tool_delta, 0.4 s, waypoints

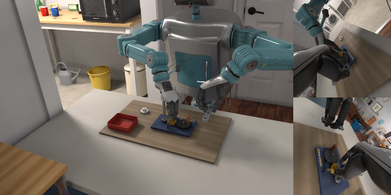R 56 552 856, 0 100 0, 26 0 -96, 12, tips 15 27 125, 16 66 125, 6 44 75. L 192 508 820, -8 98 -15, 89 0 -45, 13, tips 16 -31 124, 22 -58 125, 4 -59 125. Base. Camera 614, -4 48 88, 100 7 0

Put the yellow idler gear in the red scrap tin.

R500500511500500500501t500500500i500500500m500500500 L500500500500500500487t502482494i499513495m500506497 B500500500
